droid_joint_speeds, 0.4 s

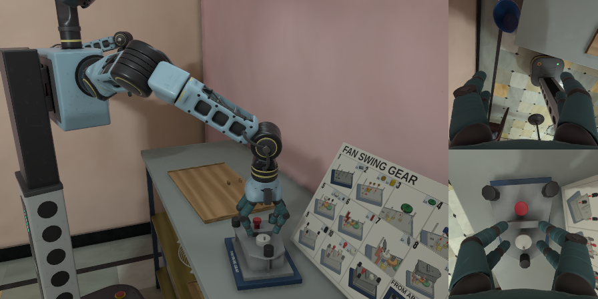R joints 26 105 -67 74 127 -59 -11, 275 -656 108, 7 12 -99, 87 -49 0, 46, tips 19 -31 131, 19 31 131, -19 31 131, -19 -31 131. L joints 113 89 -96 129 -78 104 -48, 342 334 298, 0 0 -100, 0 -100 0, 112, tips 19 66 131, 19 -66 131, -19 -66 131, -19 66 131. Torso joints 742. Base. Camera -240 -1246 555, 54 78 -31, 82 -57 -1

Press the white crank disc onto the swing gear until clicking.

[0.16, -0.24, -0.23, -0.62, 0.64, -0.41, -0.63, 0.60, 0.000, 0.004, -0.002, 0.000, -0.004, -0.001, 0.000, -0.004, -0.001, 0.000, 0.000, 0.000, 0.00, 0.00, 0.00, 0.00, 0.00, 0.00, 0.00, 0.00, 0.000, 0.000, 0.000, 0.000, 0.000, 0.000, 0.000, 0.000, 0.000, 0.000, 0.000, 0.000, 0.000, 0.000, 0.000, 0.000]
